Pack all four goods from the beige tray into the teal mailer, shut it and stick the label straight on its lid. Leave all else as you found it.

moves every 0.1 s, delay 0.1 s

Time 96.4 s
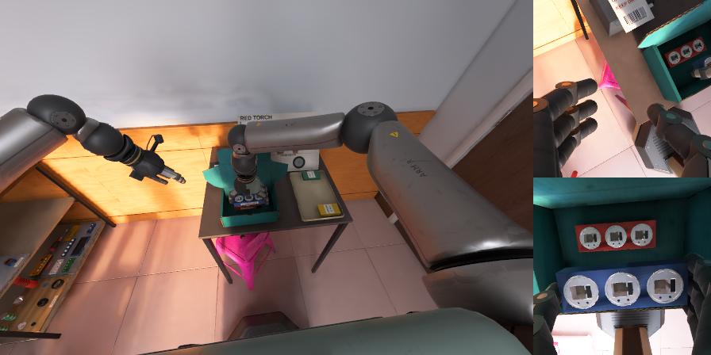C547 R482646357498599513599501512119t500432646i523568647m500568647r477568647e551549328 L419615359525591533590490458050t500535645i523467647m500467647r477467647e366561273

hold
R500510500
R501522500
R502530500
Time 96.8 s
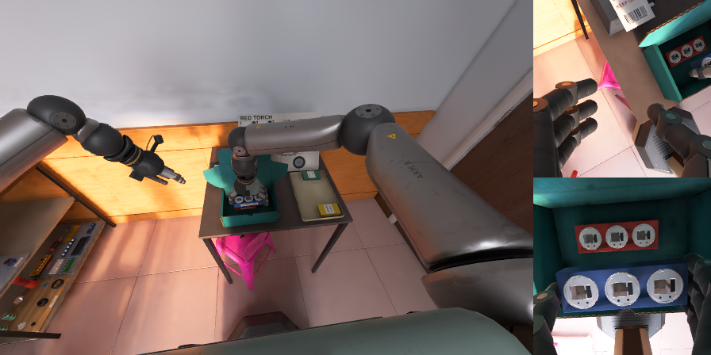C547 R482650358498599513599501512119t500432646i523568647m500568647r477568647e550552328 L419615359525591533590490458050t500535645i523467647m500467647r477467647e366561273

R501532500
R501532498
R501528498
R501521499
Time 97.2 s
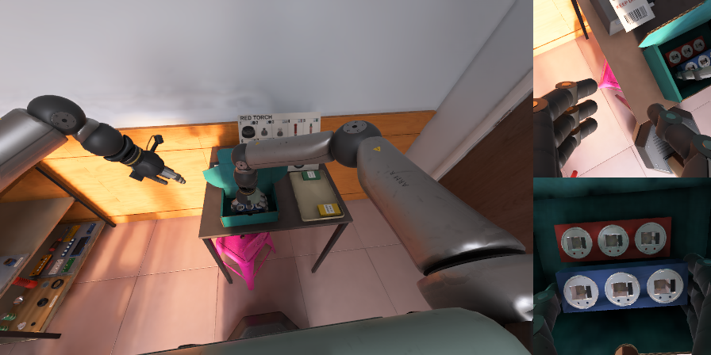C547 R482664358498599513599501512119t500432646i523568647m500568647r477568647e548560327 L419615359525591533590490458050t500535645i523467647m500467647r477467647e366561273

R501514499
R501507499
Ri500491502r500499500
hold
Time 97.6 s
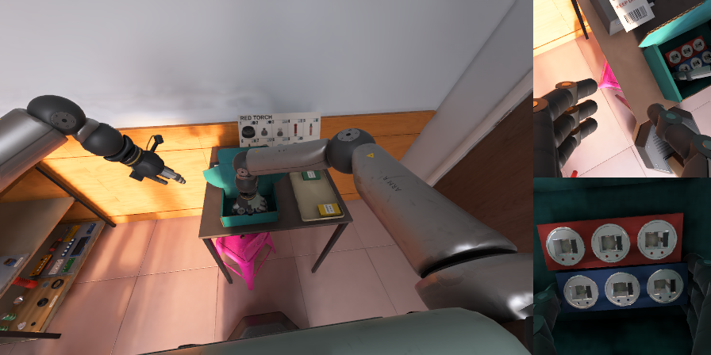C547 R482668358498599513599501512119t500432646i523568647m500568647r477568647e547563327 L419615359525591533590490458050t500535645i523467647m500467647r477467647e366561273

hold
hold
hold
R502498499
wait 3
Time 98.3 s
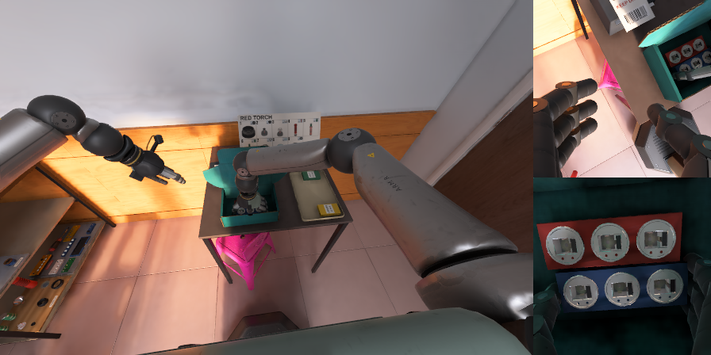C547 R482668358497599513599501512119t500432646i523568647m500568647r477568647e547563327 L419615359525591533590490458050t500535645i523467647m500467647r477467647e366561273

R501500499t500505501i500496501m500497501r500501500
Rt500500499i500500501m500500501r500500501
Rt500499500i500501500m500501500r500501500
R501498499
Rt500499501i500501500m500501500r500501500
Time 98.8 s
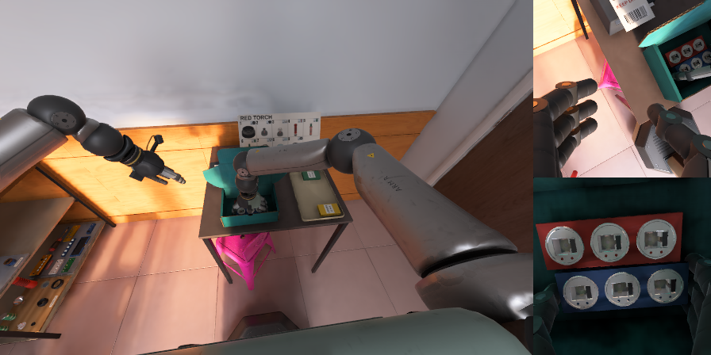C547 R483668358497599513599501512123t500430645i523570647m500570647r477569647e547563327 L419615359525591533590490458050t500535645i523467647m500467647r477467647e366561273

R501495499r500502500
R501484499t500497501i500502500m500504500r500504500
R501470500t500497500m500502500
R502456500t500497500i500501500
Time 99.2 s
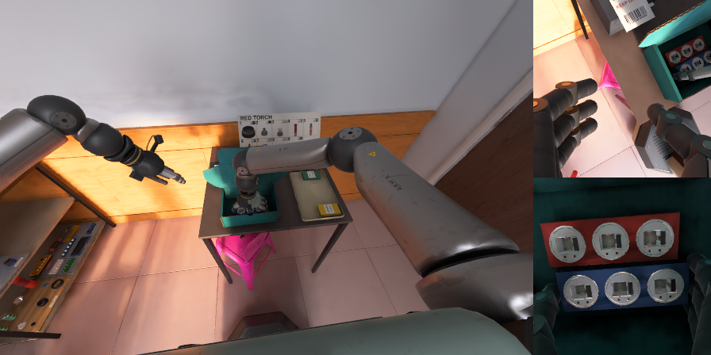C547 R482663357497599513599501512126t500427646i523571647m500573647r477572647e549559328 L419615359525591533590490458050t500535645i523467647m500467647r477467647e366561273

R504449500i500501500r500501500
R516454501t500499500i500502500e515466500
R530464503500500499500t500499500m500501500e524464498
R544480504501500500500
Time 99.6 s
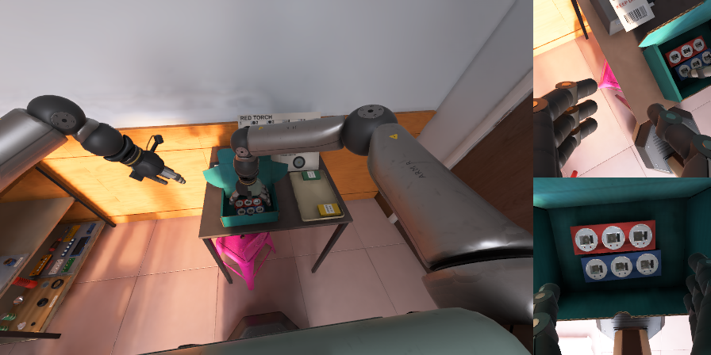C547 R487644358498599514599501512126t500425645i523574647m500573647r477574647e557544328 L419614359525591533590490458050t500535645i523467647m500467647r477467647e366561273

R552492505501501500500
R557497506501501500500
R556498506
R556498506501500500500
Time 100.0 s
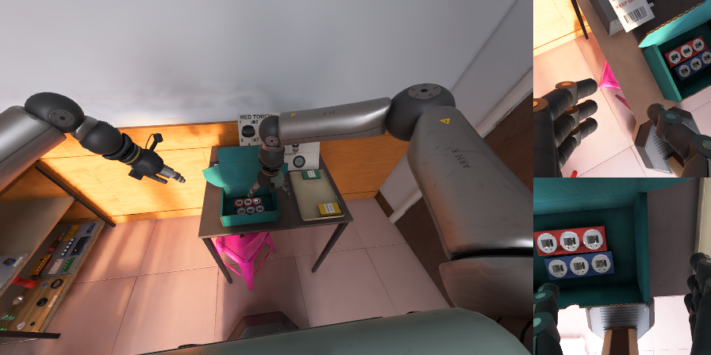C547 R509639361498599516599501511126t500424645i523574647m500574647r477574647e577540325 L419613359525591533590490458050t500535645i523467647m500467647r477467647e366560273

R556497506502501500500
R556497506
R557498506501501500500
R556498506501500500500
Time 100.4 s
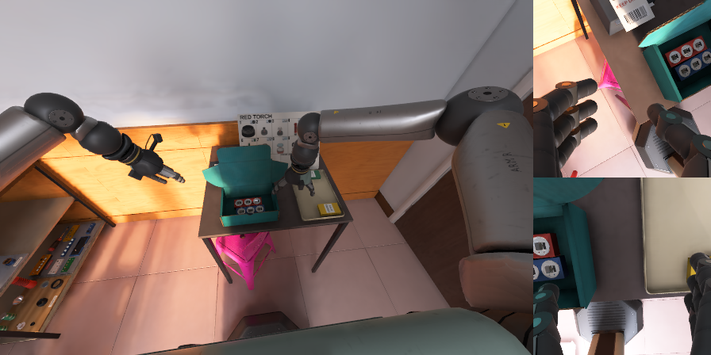C547 R533638364498598517599501510126t500424645i523574647m500574647r477574647e598540317 L419613359525591533590490458050t500535645i523467647m500467647r477467647e366560273

R555498507502500500500
R554500513502501500500
R548504522
R534510534502501499500
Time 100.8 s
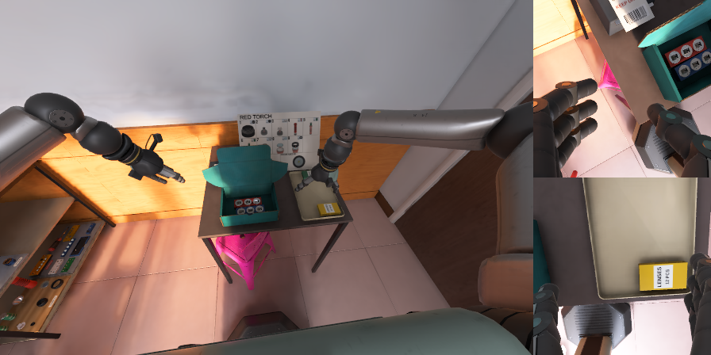C547 R555638369497598520600501509126t500424645i523574647m500574647r477574647e611542309 L419613359525591533590490458050t500535645i523467647m500467647r477467647e365560273

R519517544502501500500
R504520548502501500500
R497521550
R492520550502501500500
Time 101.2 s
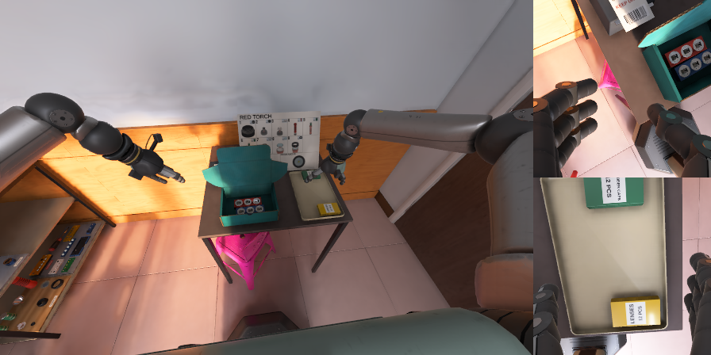C547 R563646388498598522600501508126t500424645i523574647m500574647r477574647e601547316 L419613359525591533590490458050t500535645i523467647m500467647r477467647e365560273

R492520549
R493519545502501500500
R493516537502501500500
R495509521
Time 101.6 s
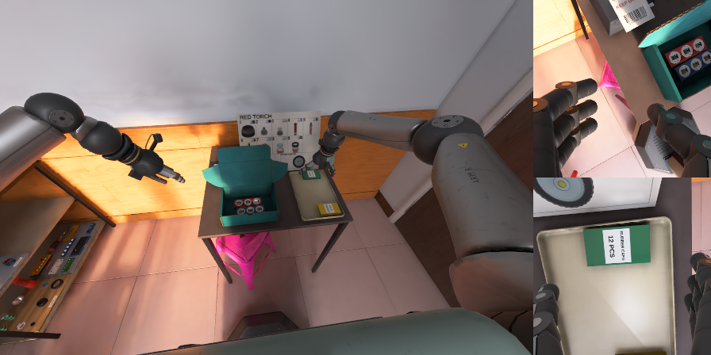C547 R561655408498597523600501507126t500424645i523574647m500574647r477574647e581557325 L419613359525591533590490458050t500535645i523467647m500467647r477467647e366560273

R497502506
hold
R500499498501500500500
Rt500502500i500498500m500498500r500498500
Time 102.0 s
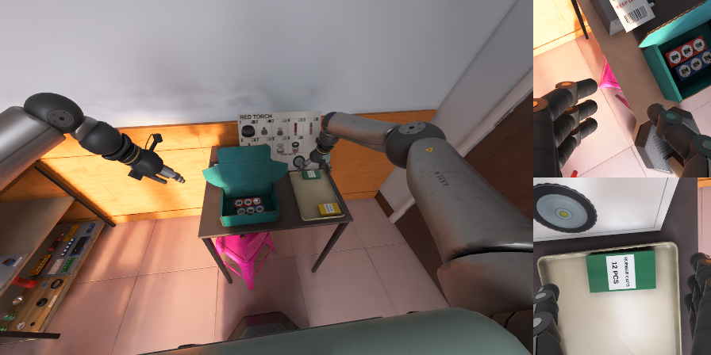C547 R560656412498597524600500507126t500424645i523574647m500574647r477574647e578558326 L419613359525591533590490458050t500535645i523467647m500467647r477467647e366560273

R500503499t500505500i500495500m500495500r500495500
R500506500t500508500i500492500m500491500r500492500
R500508500t500510499i500490499m500490499r500490499
R500508500t500507500i500497500m500497500r500497500
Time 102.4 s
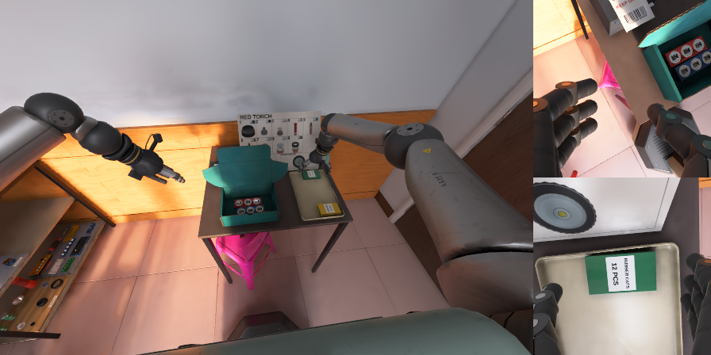C547 R560658413498597525600500507119t500431646i523567647m500567647r477567647e577560326 L419613359525591533590490458050t500535645i523467647m500467647r477467647e366560273

R501511500t500502500
R501514500t500496500i500500499m500499500r500499500
R500515501t500499499i500496499m500495500r500496500
R499514500t500503499m500496500
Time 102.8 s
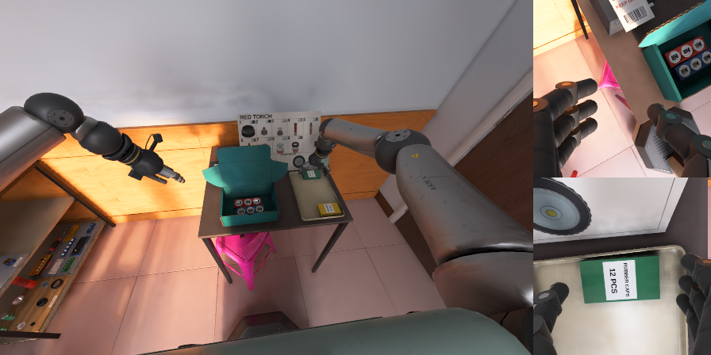C547 R560663414498597525600500507113t500433646i523564647m500564647r477564647e572565326 L419613359525591533590490458050t500535645i523467647m500467647r477467647e366560273

R501508499t500505499i500497500m500497500r500497500
R501502498t500502500m500501500r500501500
Rt500503501i500496501m500497500r500497501
Rt500508502i500494501m500495501r500494501
